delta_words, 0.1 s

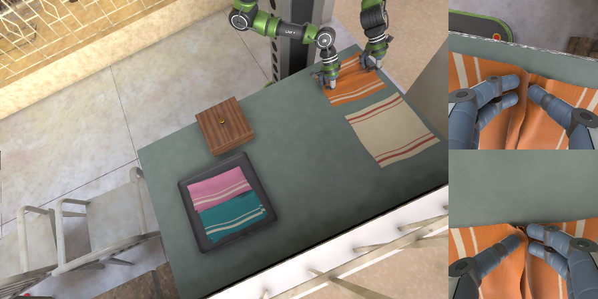R 256 1063 732, 0 100 0, -34 0 94, 8, tips 0 -13 144, 12 12 146, -12 13 146. L 449 1063 805, 0 100 0, 47 0 -88, 10, tips 0 14 144, 12 -13 145, -12 -13 146. Base. Camera 1081, -19 90 38, 98 20 0

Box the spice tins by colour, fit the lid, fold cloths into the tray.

R right 2 up 2 near 6 tipaway 0 open 13t500492502i500505501m500505501 L right 4 up 3 near 8 tipaway 0 open 20t500511502i500490501m500490501 B500500500
